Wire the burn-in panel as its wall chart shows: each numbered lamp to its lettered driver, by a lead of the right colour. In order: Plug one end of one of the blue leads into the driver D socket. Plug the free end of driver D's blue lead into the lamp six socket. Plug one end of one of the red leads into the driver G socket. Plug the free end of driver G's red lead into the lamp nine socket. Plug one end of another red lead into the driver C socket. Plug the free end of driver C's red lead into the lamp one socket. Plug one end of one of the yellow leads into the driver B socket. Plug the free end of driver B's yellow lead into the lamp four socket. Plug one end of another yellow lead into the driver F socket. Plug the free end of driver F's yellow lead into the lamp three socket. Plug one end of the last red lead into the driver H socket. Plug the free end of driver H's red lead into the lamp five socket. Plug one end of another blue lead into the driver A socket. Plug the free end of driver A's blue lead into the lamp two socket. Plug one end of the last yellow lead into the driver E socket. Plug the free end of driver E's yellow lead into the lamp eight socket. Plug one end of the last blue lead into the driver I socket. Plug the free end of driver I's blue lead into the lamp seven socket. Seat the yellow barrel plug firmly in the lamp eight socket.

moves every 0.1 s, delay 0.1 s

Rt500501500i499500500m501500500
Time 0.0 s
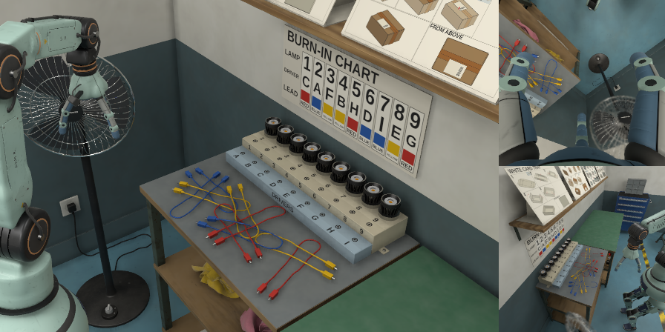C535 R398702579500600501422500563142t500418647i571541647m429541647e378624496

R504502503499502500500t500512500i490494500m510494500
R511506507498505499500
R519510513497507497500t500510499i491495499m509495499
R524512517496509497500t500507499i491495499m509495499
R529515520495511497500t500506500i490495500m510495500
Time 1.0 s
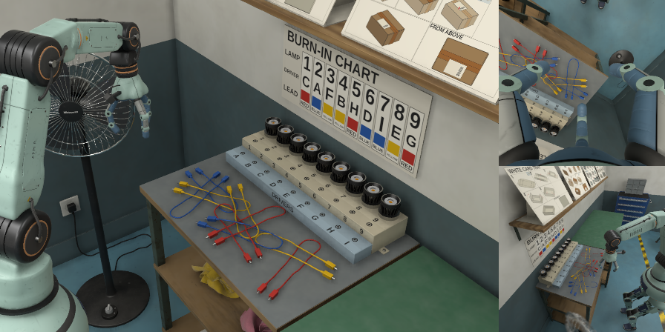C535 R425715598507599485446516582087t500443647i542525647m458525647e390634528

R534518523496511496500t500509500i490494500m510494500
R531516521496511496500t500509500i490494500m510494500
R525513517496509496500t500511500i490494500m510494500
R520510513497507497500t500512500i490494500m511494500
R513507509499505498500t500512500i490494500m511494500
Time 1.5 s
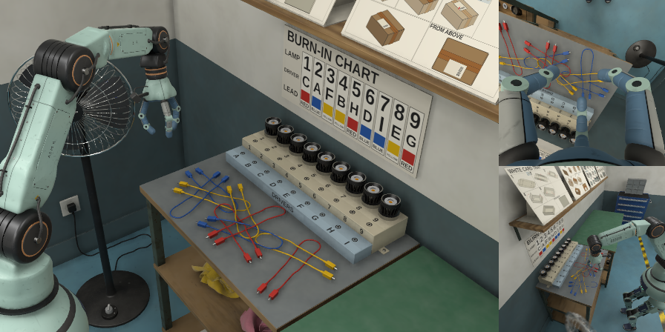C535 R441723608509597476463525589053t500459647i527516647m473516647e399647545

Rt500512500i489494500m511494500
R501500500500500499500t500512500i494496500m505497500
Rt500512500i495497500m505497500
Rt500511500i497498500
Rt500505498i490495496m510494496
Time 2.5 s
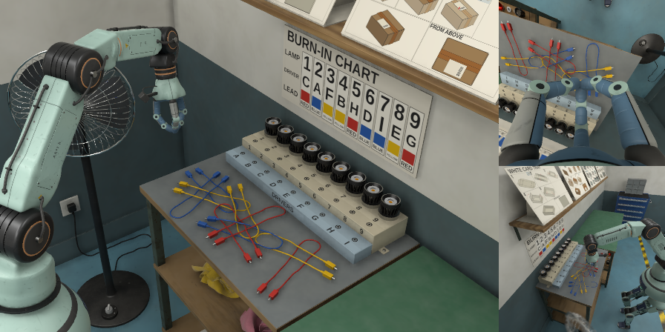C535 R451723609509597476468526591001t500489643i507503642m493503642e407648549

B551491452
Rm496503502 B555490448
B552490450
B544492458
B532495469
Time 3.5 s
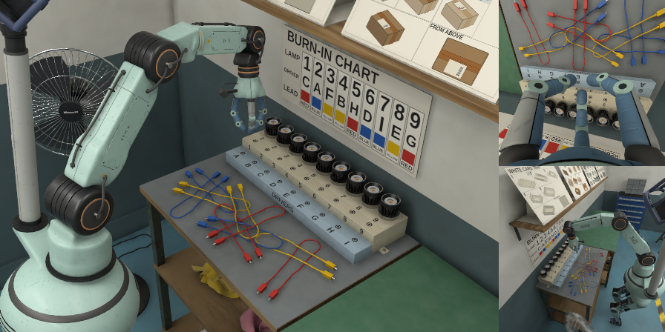C535 R499724610503597474488526596020t500482646i515508646m485509647e443648561

hold
hold
hold
hold
R500504500e500504500
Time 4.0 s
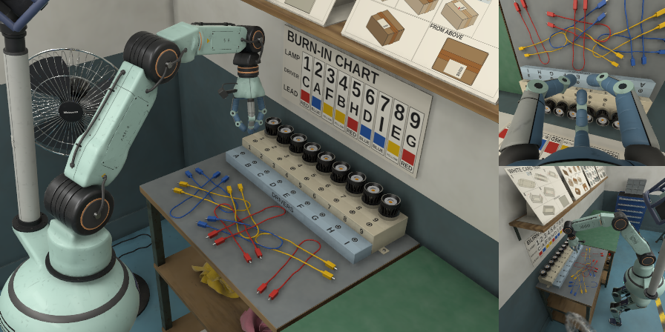C535 R500724611503597474488526596020t500482646i515508646m485509647e443648561

R500511500e500512500
R499518499e500520500
R499521499e500524500
R500524500500500500500e500525500
R501524501e500524500
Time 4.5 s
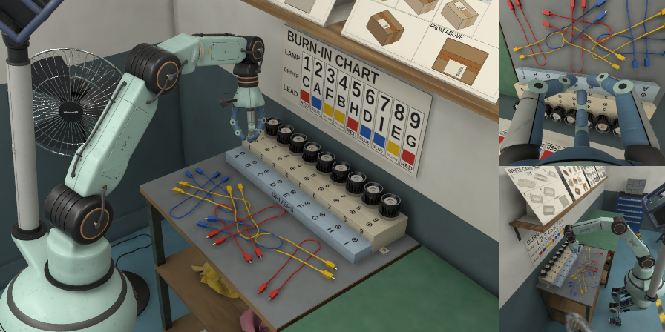C535 R500734611503597474488526596020t500482646i515508646m485509647e443658561

R501522500e500522500
R500520500e500521500
R500517500e500520500
R500518500e500520500
R500521500e500521500
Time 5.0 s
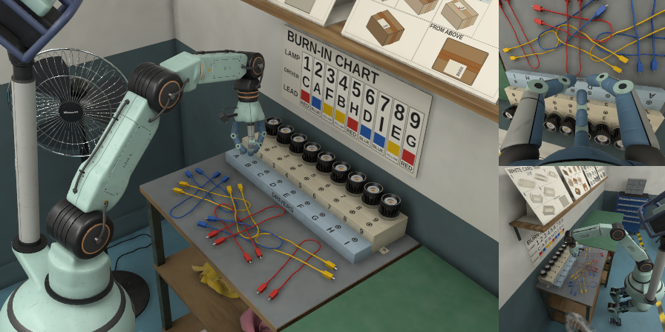C535 R500745611503597474488526596020t500482646i515508646m485509647e443670561

R500523500e501522500
R500522501e501521500
R501520501e501520500
R501520500e501519500
R500519500e500518499
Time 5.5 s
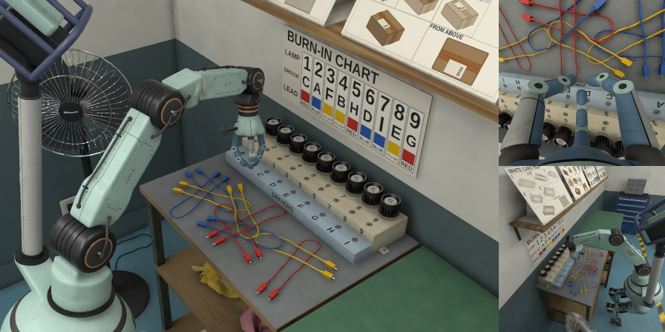C535 R500757611503597474488526596020t500482646i515508646m485509647e444681561

R500516500e500518499
R500509500e499514498
hold
hold
R500501500
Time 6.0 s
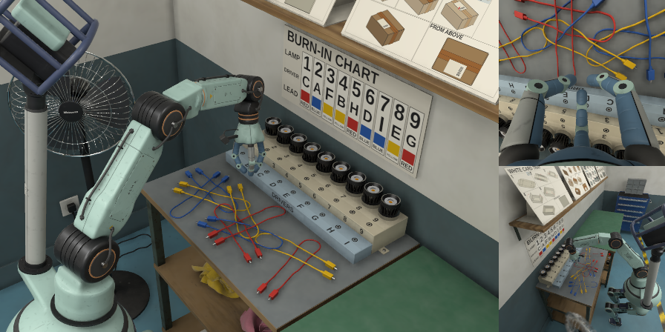C535 R500761611503597474488526596020t500482646i515508646m485509647e444686561

hold
hold
R498501498499505501500
R497501496498510502500
R496501495497514503500
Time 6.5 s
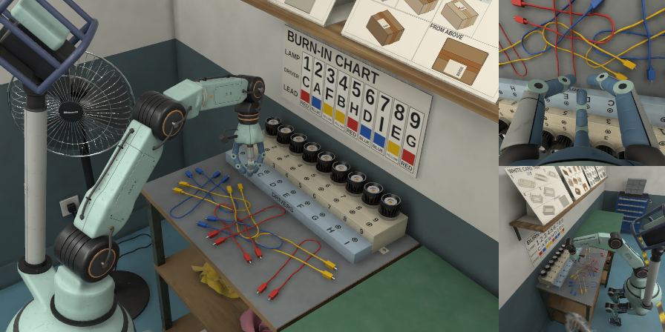C535 R499761610500596473495527596020t500482646i515508646m485509647e444687561

R496502495497517504500
R496503494496518504500
R495504493496518504500
R494504493496518504500
R494505492496518504500
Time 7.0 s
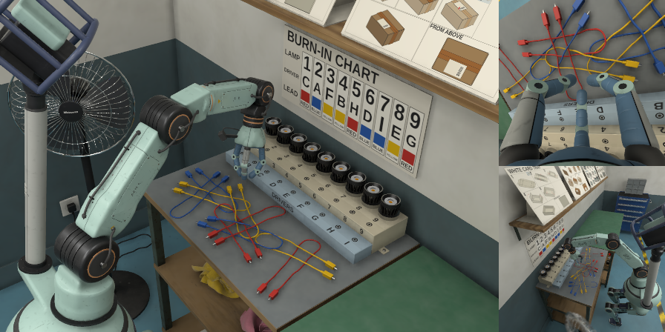C535 R496763606483594469524534591020t500482646i515508646m485509647e448691562

R493506492496518504500
R493506491496518504500
R493507490496518504500
R493508490497518504500
R492509490497518504500
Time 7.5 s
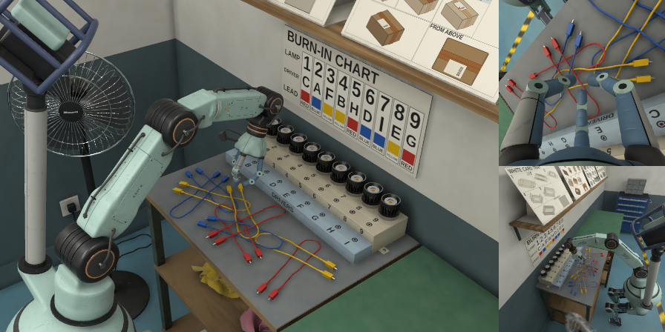C535 R492766601466590471550543575020t500482646i515508646m485509647e452692560

R492510490496518504500
R492510489496518504500
R492510490496518504500
R492510490496518504500
R493510491497518504500
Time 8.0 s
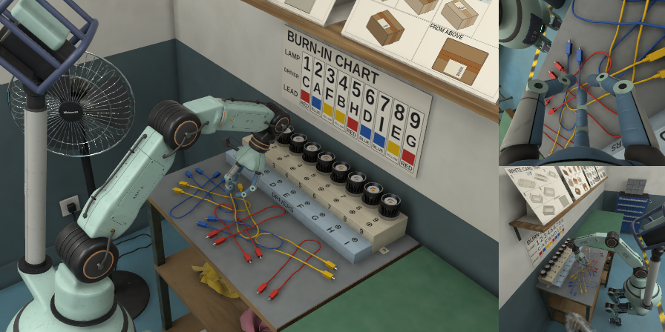C535 R487772596451585479568552551020t500482646i515508646m485509647e454691557

R495510492497518504500
R495510492496518504500
R495509493496518504500
R495508493497518504500
R496507493497518504500
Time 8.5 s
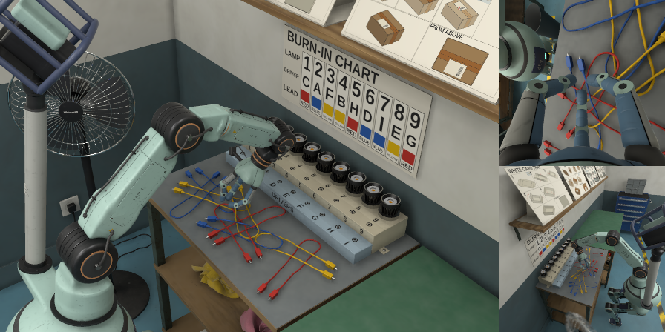C535 R484777592440580493577560522020t500482646i515508646m485509647e456690553

R496507495496518504500
R496507495496518504500
R497506495496518504500
R498505496497515503500
R498505497498511502500
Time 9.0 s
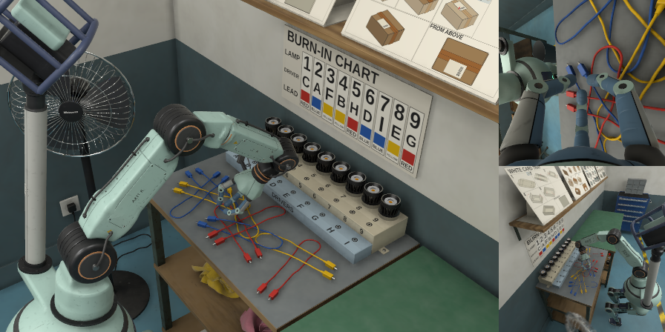C535 R482780590434575508575566493020t500482646i515508646m485509647e457689548

R499503498499506501500
hold
hold
R490504501500502500500
R481507502500505500500
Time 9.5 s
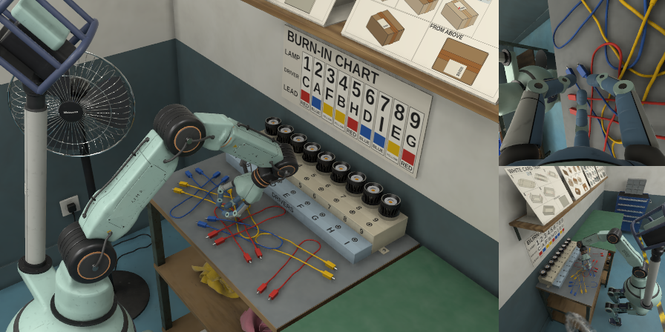C535 R480782590434574512573567487020t500482646i515508646m485509647e457688548

R478510503500507500500
R479513503500507500500
R484514502500506500500
R490514502500504500500
R495512501
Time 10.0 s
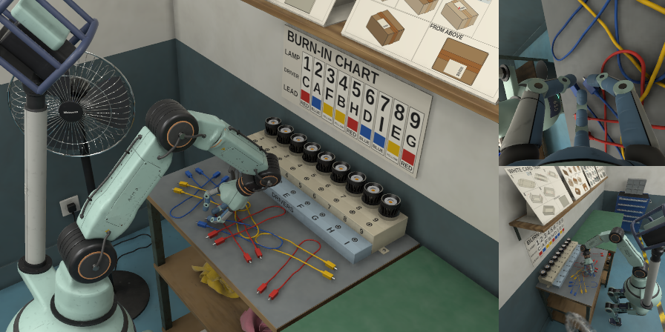C535 R470788592436574519571567479020t500482646i515508646m485509647e453685547

R498508500
R499505500
hold
hold
Rt500505500i497499500m504499500
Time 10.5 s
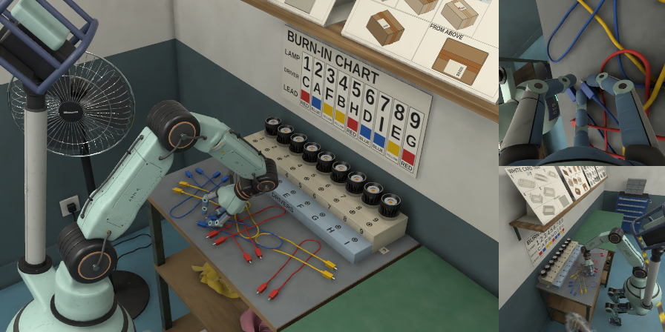C535 R470791592436574519571567479019t500482646i515508646m485508646e454686548

hold
Rt500505500i497499500
Rt500501500i499500500m502500500
Rt500508496i488494494m512494494
Rt500519489i475487483m526486483
Rt500528480i464481468m536481467
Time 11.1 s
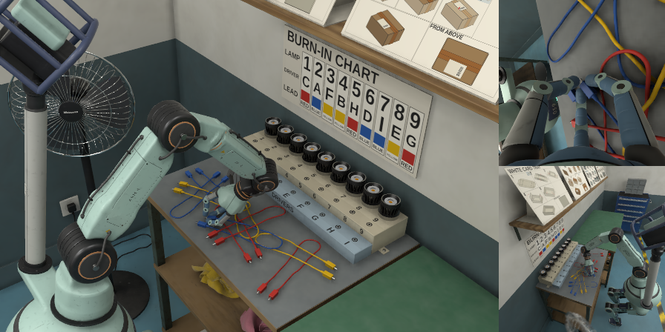C535 R470791592436574519571567479008t500491644i513505646m488504646e454686548

Rt500525482i462482466m538482465
R501499500t500522483
R504498498
R507497496t500520484i464482467m537483466
R509497495t500520485m536483467
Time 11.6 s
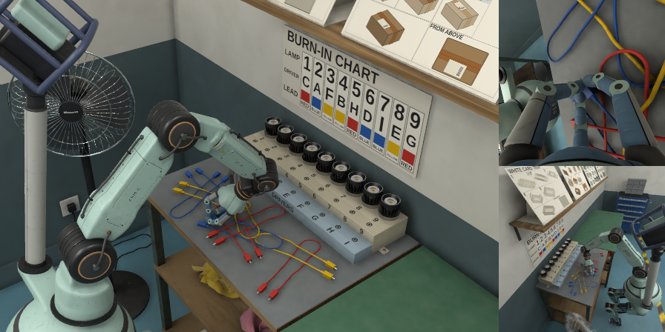C535 R471790591436574519571567479002t500497641i512503645m489503645e454686547

R509499495t500515489i471486478m529486477
R506500497t500505497i489495494m511495494
Rt500499500i501500500m499500500
Rt500497500i502501500m498501500
Rt500496500i503502500m497502500
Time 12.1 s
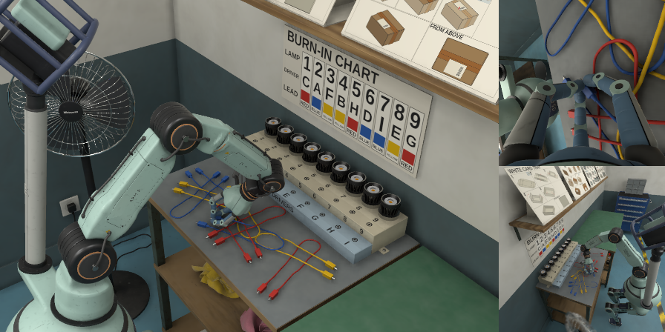C535 R474790589436574519571567479006t500495642i514504646m487504646e455687547

hold
hold
Rt500495502i500502500m499502500
Rt500492503i500503500m499503500
R504500499t500492504i501503501m499503501
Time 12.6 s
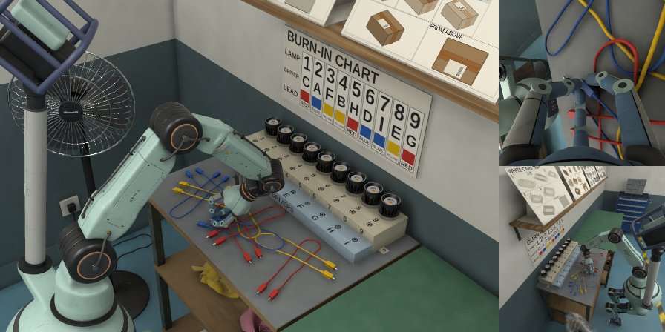C535 R474790589436574519571567479014t500489643i516506646m484506646e455687547

R508500497t500494503m499503501
R509500497
R508501498t500499500i499501500m501500500
R505503499m501500500
R502505499
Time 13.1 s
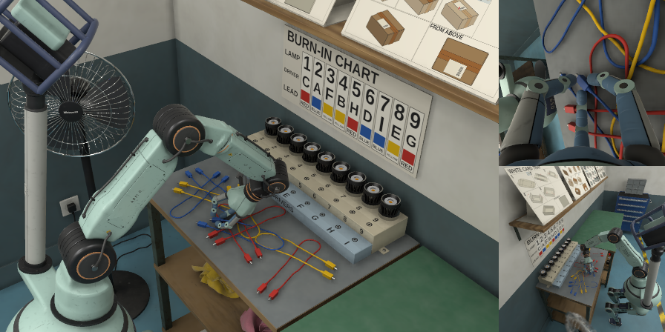C535 R477790588436574519571567479020t500482646i517508646m484509647e458689546

Rt500500501i499502501
Ri498504501
R499502500i498505501
Ri498506501m500503501
Ri498507502
R499503500
Rt500506500i494503501m504500501
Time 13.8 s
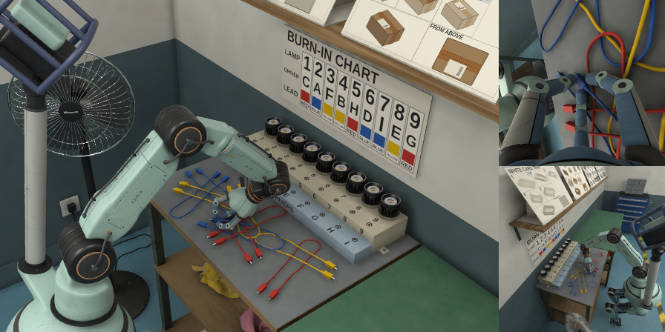C535 R478791588436574519571567479019t500482647i516506646m484507646e458689546

Ri494501500m505499500
Rt500506499i494501500m505499500
Rt500506500i498503500m502501500
Rt500504498i494501498m505499498
Rt500511494i484495492m515493492
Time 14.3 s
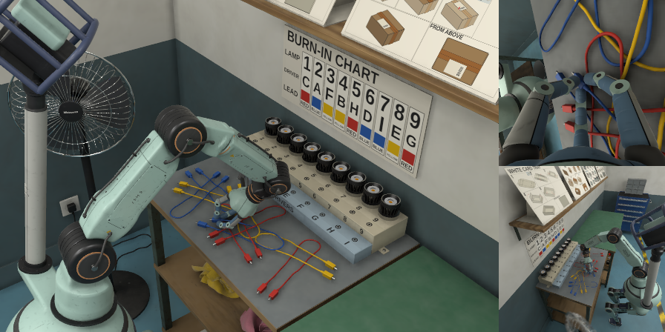C535 R478791588436574520571567479011t500489648i515504647m487506647e458689546

Rt500512493i482494491m517492491
Rt500512494i482494491m517492491
Rt500512494i481494491m517491490
Rt500513493i480493490m518491489
Ri479493489m519490488
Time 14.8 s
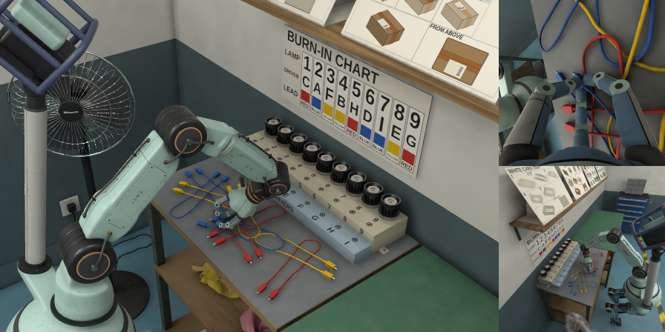C535 R478791588436574519571567479007t500491646i513503646m489505646e458689547

Rt500514492i479492488m520490487
hold
Rt500509495i484495492m515493491
Rt500499499i494501497m504499497
Rt500492501i502505500m497504500
Rt500491501i503506501m496504500
R499502500t500491501i503506501m496505501
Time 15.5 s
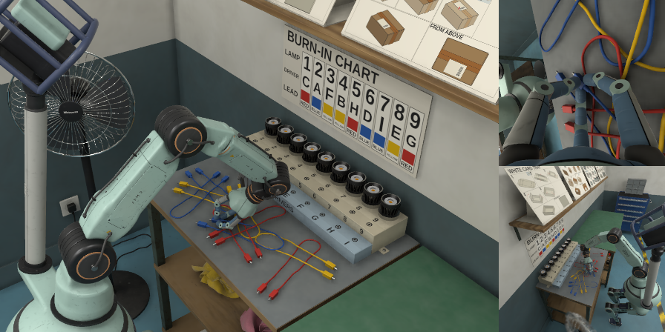C535 R478791588436574519571567479012t500487646i514504645m487505646e458689547

Rt500497500i502507501m496505501
Ri502508502m496506502
R500501500t500499500i503509502m495507502
R500499500t500499500m494507502
R500497500i504509502m494508502
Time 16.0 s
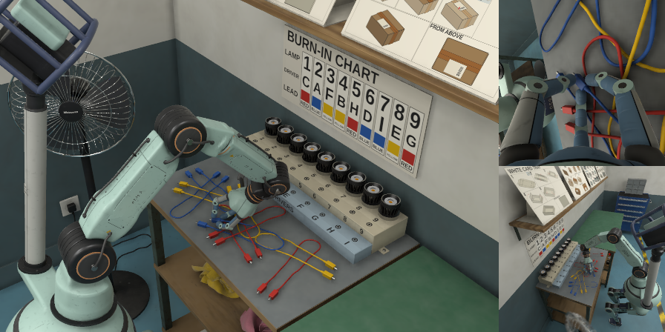C535 R478791588436574519571567479019t500481647i516507646m485507645e458689547

R499498500i504508502
Ri502503501m497503501
R499503500t500505498i494496498m505496498
R499506500t500511496i487491494m513491494
Rt500515493i481488489m519488490
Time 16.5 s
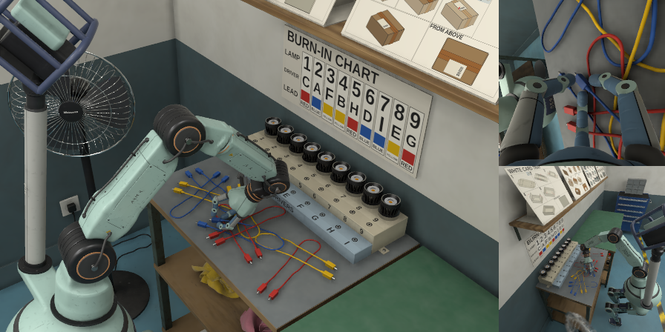C535 R477791588436574519571567479019t500483645i515509645m484509645e458689547

Rt500515492i481489487m520489488
Ri480490487m520491488
Rt500511494i480491488
R500501501
hold
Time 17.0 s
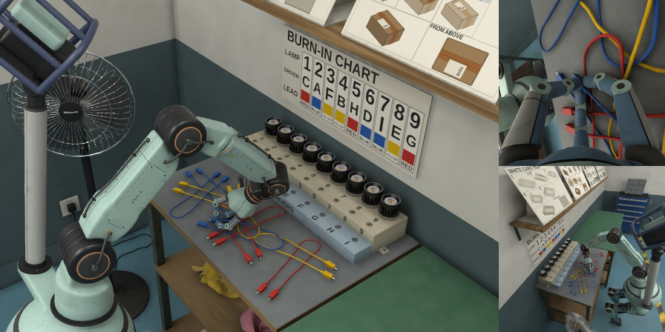C535 R477791588436574519571567479008t500490643i512504644m488505643e458689547

hold
hold
R500493500
R501483499500499499500
R503473496502496495500
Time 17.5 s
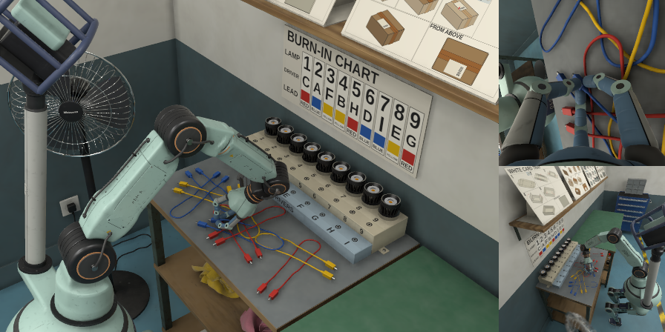C535 R477789588436574519571567479007t500491642i512504644m487505644e456687546

R505465494504493491500
R507457491504491488500
R509453488505490486500
R510453488505490487500
R510452488505490487500
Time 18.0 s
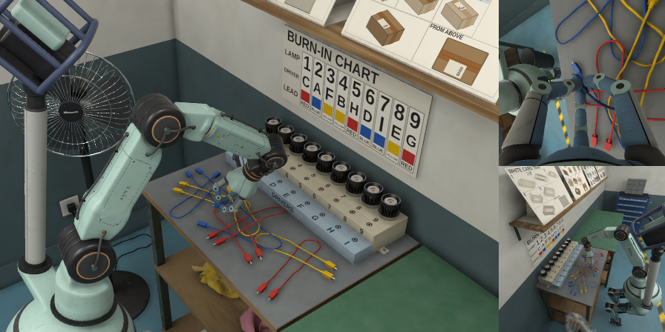C535 R481768584450585517585552495007t500491642i512504644m487505644e442674538

R510451489505489486500
R508450490505489486500
R507451492505490487500
R506449493505490487500
R505449494505489486500
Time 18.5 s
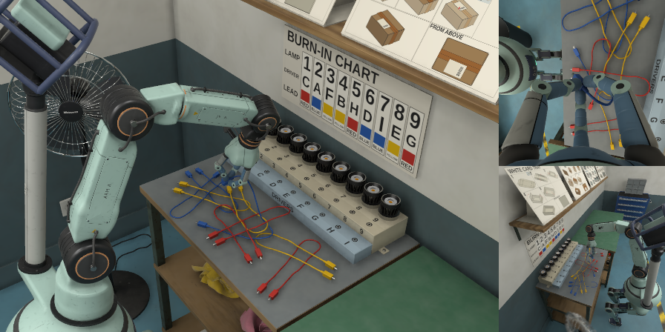C535 R486741578470594518595528517007t500491642i512504644m487505644e427666530

R503450495504489486500
R503450496505490486500
R502450497505490487500
R502450497505490487500
R501448498505489486500
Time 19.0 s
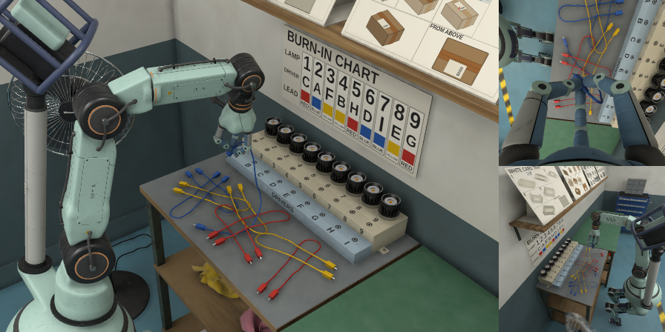C535 R489713576491597523593500537007t500491642i512504644m487505644e415663525

R500450498505490486500
R500449498505490486500
R501449499505490487500
R501450499505490487500
R500450500505489486500
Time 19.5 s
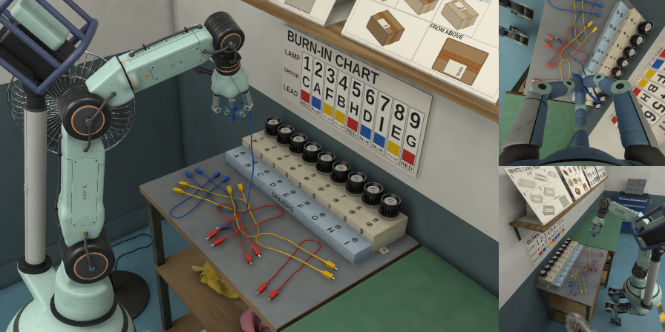C535 R489685575510594532581473553007t500491642i512504644m487505644e410662523

R499448499506489486500
R500449499506490486500
R501450500505490486500
R500454500505490486500
R501458500506490487500
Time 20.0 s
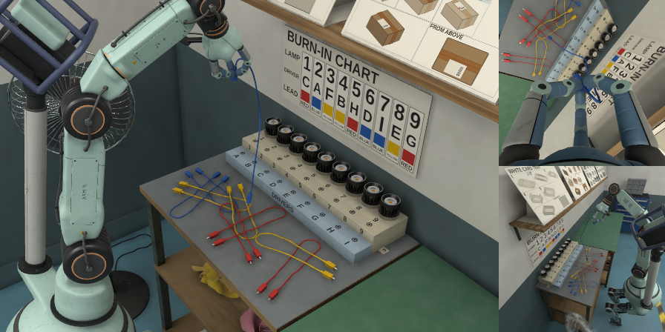C535 R489657575527585545558449563007t500491642i512504644m487505644e413662525

R500465500505491489500
R501474500504494491500
R501486500502497495500
R501495500
hold
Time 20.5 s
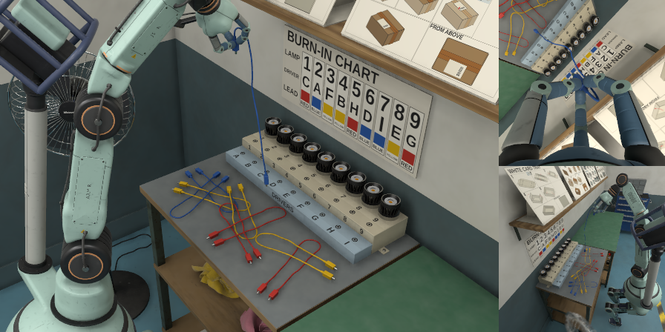C535 R489642575534578553541437566007t500491642i512504644m487505644e418663526

hold
hold
hold
hold
hold
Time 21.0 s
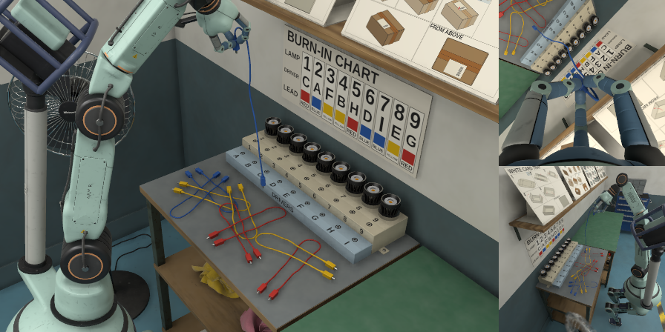C535 R490642575534578553542437565007t500491642i512504644m487505644e418663526

hold
hold
hold
hold
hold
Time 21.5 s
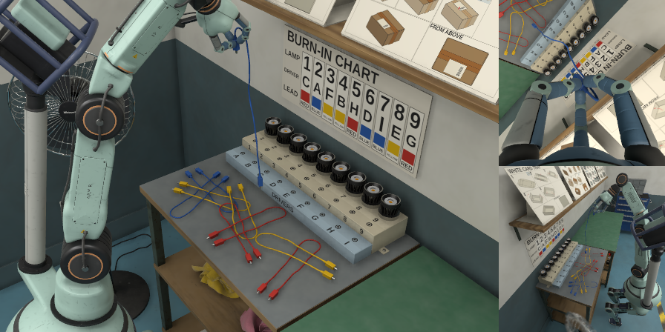C535 R490642575534578553542437565007t500491642i512504644m487505644e418663526

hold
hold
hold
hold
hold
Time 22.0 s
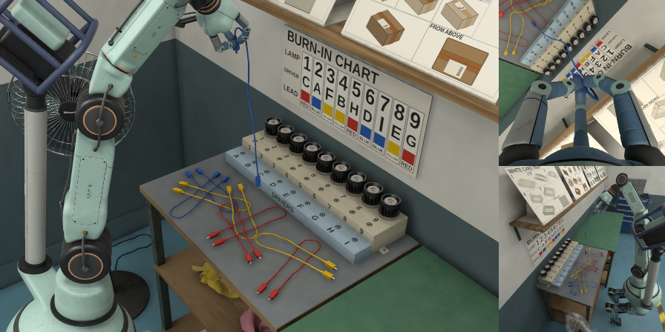C535 R490642575534578553542437565007t500491642i512504644m487505644e418663526

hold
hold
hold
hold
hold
